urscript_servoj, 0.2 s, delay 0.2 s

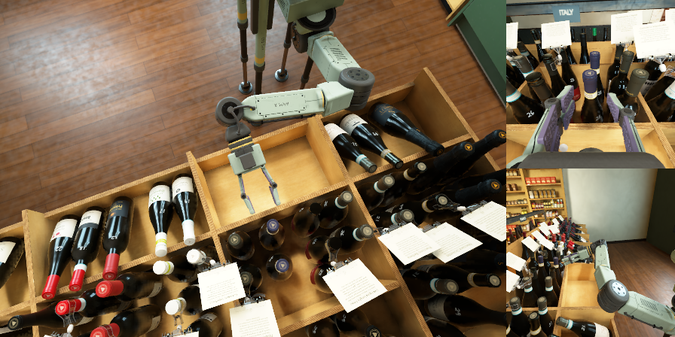R joints 0 118 79 94 135 102 97, 747 -387 1150, 96 2 -29, 1 -100 -4, 56. Torso joints 564. Camera 807 -438 1908, -20 8 -98, 35 94 0
servoj([0.0071, 2.0565, 1.3760, 1.6458, 2.3624, 1.7855, 1.6929])
rq_move(136)
set_torso([0.564])

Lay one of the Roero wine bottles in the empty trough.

servoj([-0.0014, 2.0104, 1.4249, 1.5527, 2.4142, 1.6714, 1.7294])
rq_move(150)
set_torso([0.562])
